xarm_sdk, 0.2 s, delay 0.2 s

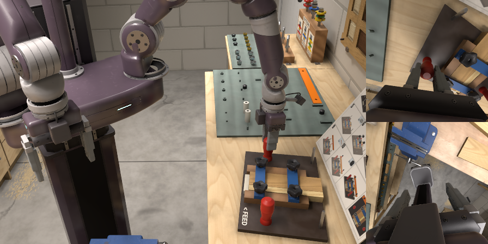R 321 -138 1162, 0 0 -100, 0 -100 0, 94. L 298 463 939, -1 0 -100, 90 -44 -1, 33. Base. Camera 957 -245 1630, -72 44 -54, 55 84 -4
right.set_servo_cartesian([320.9, -138.2, 1161.8, 179.9, 0.1, 0.0])
right.set_gripper_position(850)
left.set_servo_cartesian([297.6, 463.2, 939.3, -179.5, 0.1, 64.0])
left.set_gripper_position(295)
base.move(0.0, 0.0, 0.0)

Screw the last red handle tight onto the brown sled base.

right.set_servo_cartesian([321.1, -137.9, 1161.8, 179.9, 0.1, 0.0])
left.set_servo_cartesian([297.2, 463.1, 937.7, -179.5, 0.2, 64.0])
left.set_gripper_position(460)
base.move(0.0, 0.1, 0.0)
